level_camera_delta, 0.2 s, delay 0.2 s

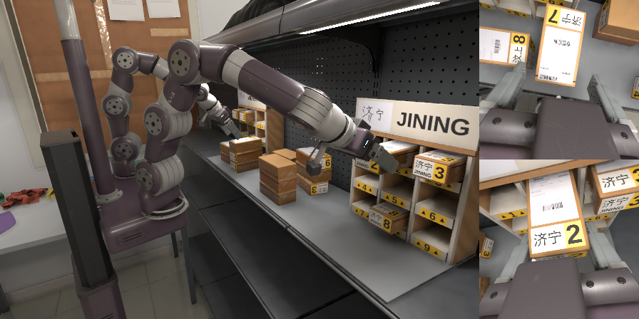R 288 209 576, 73 59 33, 41 0 -91, 73. L -44 253 1130, 50 83 25, 45 0 -90, 91. Base. Camera 423, -2 31 95, 100 6 0

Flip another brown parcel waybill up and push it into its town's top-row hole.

R547502520500500499497 L500500500 B500500500
